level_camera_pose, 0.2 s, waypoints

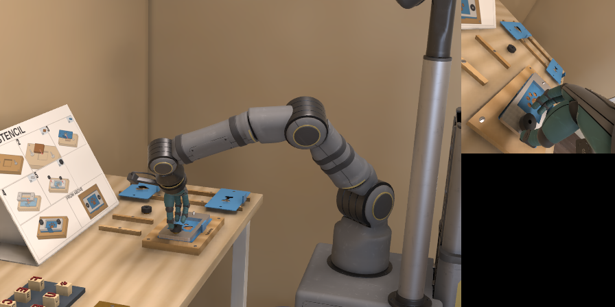R -107 638 1611, -1 100 -1, 34 1 94, 37, tips 12 14 105, 20 64 105, 5 64 106. Base. Camera 1549, 1 28 96, 100 -4 0
R473660653499600499534501594037t500500500i500500500m500500500 B500500500

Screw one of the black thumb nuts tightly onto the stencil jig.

R474660653499600500477500597038i500501500
